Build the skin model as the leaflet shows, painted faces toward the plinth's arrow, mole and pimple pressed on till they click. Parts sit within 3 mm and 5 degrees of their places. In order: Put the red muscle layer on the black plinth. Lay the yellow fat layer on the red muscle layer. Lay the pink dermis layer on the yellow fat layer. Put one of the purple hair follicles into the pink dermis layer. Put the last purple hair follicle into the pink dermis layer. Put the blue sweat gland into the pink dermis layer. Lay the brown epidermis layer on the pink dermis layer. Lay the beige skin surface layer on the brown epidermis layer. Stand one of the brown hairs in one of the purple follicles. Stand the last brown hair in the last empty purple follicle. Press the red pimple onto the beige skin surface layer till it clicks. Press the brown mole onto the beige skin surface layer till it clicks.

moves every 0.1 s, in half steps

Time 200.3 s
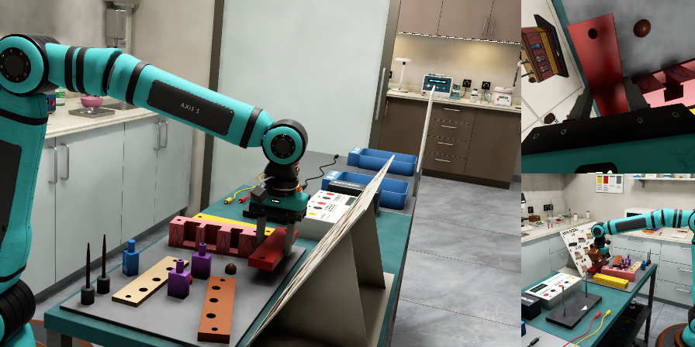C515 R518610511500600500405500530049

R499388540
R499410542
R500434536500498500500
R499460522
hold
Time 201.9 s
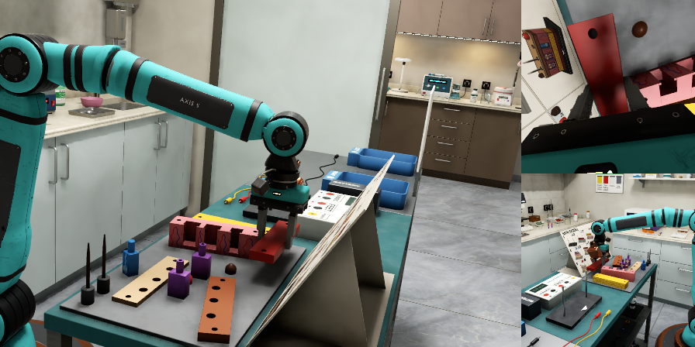C515 R518610510500600500405500530049

R498552500
R498544500
R498534500
R496526500500500500515
R498514500500500500511
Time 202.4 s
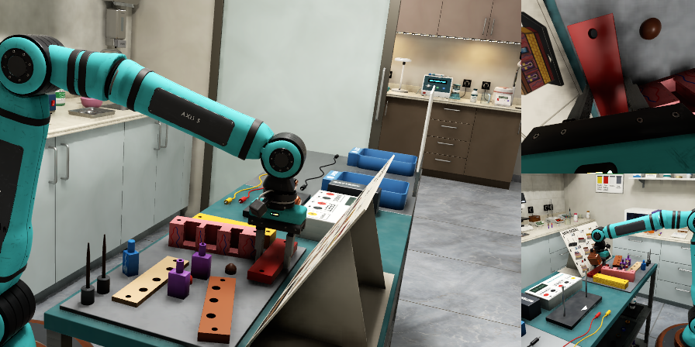C515 R518620510500600500405500530056

hold
R498500500
R496498498
R493498486
R488498471
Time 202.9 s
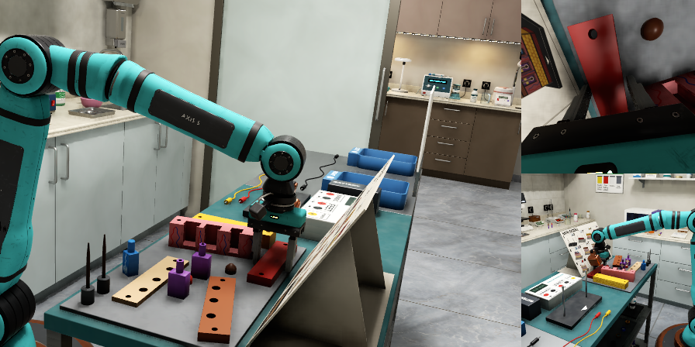C515 R518621510500600500405500530060

R486498463
R486498463
R490496473
hold
hold
